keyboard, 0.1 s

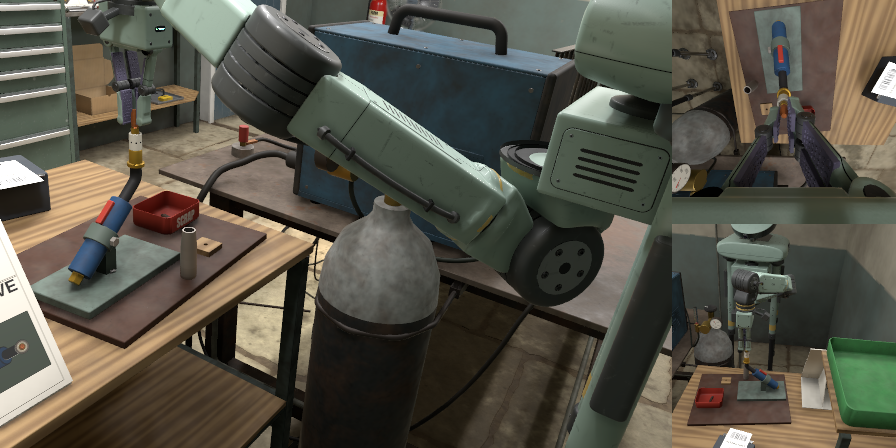R -254 250 842, 0 100 0, -88 0 47, 9. Camera 502, 5 42 91, 99 -12 0

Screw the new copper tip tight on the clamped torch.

> d1 s1 e12 x2
